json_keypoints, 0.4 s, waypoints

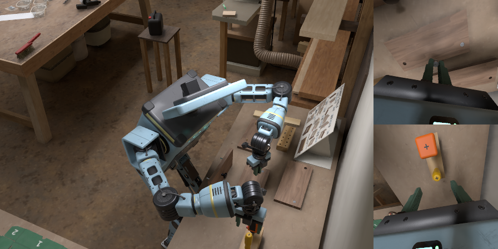R 592 -236 1038, 0 0 -100, 97 26 0, 72. L 419 126 897, 1 1 -100, 29 96 1, 13. Base. Camera 959 -949 2312, -50 54 -68, 77 64 -5
{"right": {"points": [591.7, -235.9, 1158.4, 547.8, -248.0, 1038.2, 636.6, -224.6, 1038.5]}, "left": {"points": [417.7, 125.4, 1016.9, 423.5, 141.8, 897.0, 413.9, 110.6, 896.7]}, "base": [0.0, 0.0, 0.000]}

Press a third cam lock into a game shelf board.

{"right": {"points": [592.3, -236.1, 1158.1, 548.0, -248.9, 1038.1, 636.8, -225.5, 1038.0]}, "left": {"points": [420.2, 118.8, 1014.3, 424.1, 129.5, 894.4, 418.1, 110.5, 894.2]}, "base": [0.1, -0.3, 0.000]}
